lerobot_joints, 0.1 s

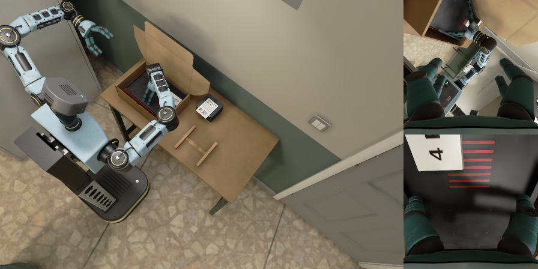R joints 96 11 -103 72 100 -81 -120, 519 -13 82, -1 0 -100, -100 0 1, 112, tips 19 -86 120, 19 83 122, -19 83 122, -19 -86 120. L joints -12 126 2 94 13 77 -61, 451 260 336, 7 -92 -40, 63 -27 73, 99, tips 19 58 131, 19 -57 131, -19 -58 131, -19 57 131. Torso joints 689. Base. Camera -50 -628 1486, 35 17 -92, 62 -78 10
{"right_j1.pos": 95.8, "right_j2.pos": 10.6, "right_j3.pos": -103.0, "right_j4.pos": 72.0, "right_j5.pos": 99.7, "right_j6.pos": -80.8, "right_j7.pos": -119.9, "right_grip.pos": 100, "right_thumb_x.pos": 18.6, "right_thumb_y.pos": -86.2, "right_thumb_z.pos": 120.0, "right_index_x.pos": 18.6, "right_index_y.pos": 83.1, "right_index_z.pos": 122.0, "right_middle_x.pos": -18.6, "right_middle_y.pos": 83.2, "right_middle_z.pos": 122.3, "right_ring_x.pos": -18.6, "right_ring_y.pos": -86.3, "right_ring_z.pos": 120.1, "left_j1.pos": -12.4, "left_j2.pos": 125.6, "left_j3.pos": 1.8, "left_j4.pos": 93.6, "left_j5.pos": 13.3, "left_j6.pos": 77.4, "left_j7.pos": -61.3, "left_grip.pos": 89, "left_thumb_x.pos": 18.7, "left_thumb_y.pos": 58.0, "left_thumb_z.pos": 131.2, "left_index_x.pos": 18.6, "left_index_y.pos": -57.5, "left_index_z.pos": 131.0, "left_middle_x.pos": -18.6, "left_middle_y.pos": -57.9, "left_middle_z.pos": 130.9, "left_ring_x.pos": -18.6, "left_ring_y.pos": 57.5, "left_ring_z.pos": 131.4, "t1.pos": 689.5, "forward.pos": 0.0, "left.pos": 0.0, "turn_left.pos": 0.0}

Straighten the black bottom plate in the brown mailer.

{"right_j1.pos": 97.8, "right_j2.pos": 11.1, "right_j3.pos": -101.8, "right_j4.pos": 74.2, "right_j5.pos": 100.0, "right_j6.pos": -82.3, "right_j7.pos": -118.1, "right_grip.pos": 100, "right_thumb_x.pos": 17.7, "right_thumb_y.pos": -109.4, "right_thumb_z.pos": 93.3, "right_index_x.pos": 18.6, "right_index_y.pos": 116.1, "right_index_z.pos": 78.0, "right_middle_x.pos": -18.6, "right_middle_y.pos": 116.2, "right_middle_z.pos": 78.2, "right_ring_x.pos": -18.6, "right_ring_y.pos": -114.2, "right_ring_z.pos": 83.1, "left_j1.pos": -11.9, "left_j2.pos": 125.5, "left_j3.pos": 1.5, "left_j4.pos": 93.9, "left_j5.pos": 13.2, "left_j6.pos": 77.4, "left_j7.pos": -61.2, "left_grip.pos": 89, "left_thumb_x.pos": 18.7, "left_thumb_y.pos": 58.2, "left_thumb_z.pos": 131.2, "left_index_x.pos": 18.6, "left_index_y.pos": -57.8, "left_index_z.pos": 130.9, "left_middle_x.pos": -18.6, "left_middle_y.pos": -58.2, "left_middle_z.pos": 130.8, "left_ring_x.pos": -18.6, "left_ring_y.pos": 57.8, "left_ring_z.pos": 131.3, "t1.pos": 689.6, "forward.pos": 0.0, "left.pos": 0.0, "turn_left.pos": 0.0}
